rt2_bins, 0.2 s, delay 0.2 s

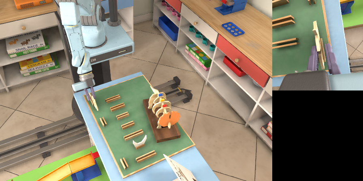R 457 -145 48, 59 0 -80, 1 -100 0, 16. Camera 1331 -326 1021, -61 29 -73, 43 90 0

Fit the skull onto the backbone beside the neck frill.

0 128 128 128 129 128 128 255
